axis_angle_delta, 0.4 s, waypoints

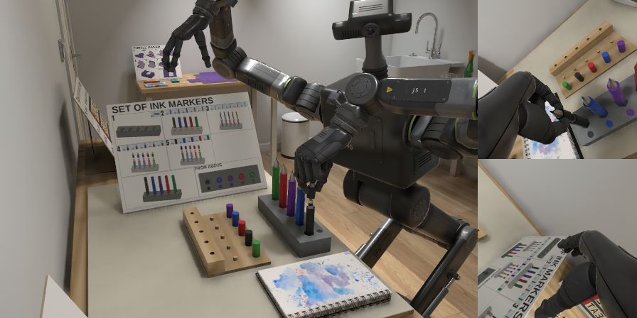R 449 -339 373, 0 0 -100, 100 0 0, 96, tips 15 -12 123, 21 106 124, 4 106 125, -13 107 122, -28 104 102. L 427 127 162, 0 -1 -100, -95 32 0, 5, tips 17 -32 124, 17 -59 125, 7 -45 63, -10 -43 56, -22 -41 51. Base. Camera 1026 709 536, -54 -77 -35, -81 58 -2

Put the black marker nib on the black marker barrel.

right position: 0.0 0.0 0.0
left position: 0.1 0.1 -0.1; rotation: 1.00 -0.01 -0.01 0.5; gripper: 0.0; thumb: 0.1 -1.5 -0.5; index: 0.2 1.4 -0.6; middle: 0.0 0.0 0.0; ring: 0.0 0.0 0.0; little: 0.0 0.0 0.0
base: 0.0 0.0 0.0
